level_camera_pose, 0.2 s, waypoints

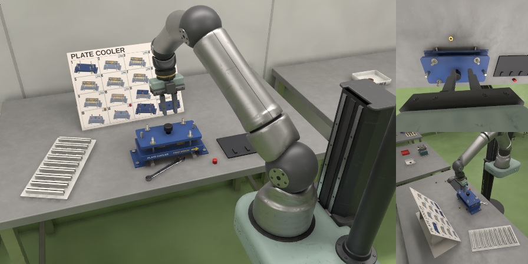R -88 702 1138, 8 99 -13, 92 -3 40, 28. Camera 856, 1 57 82, 100 -2 0
R478675534508599487592497540028

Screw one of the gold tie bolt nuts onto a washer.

R469685542503600496595499530028
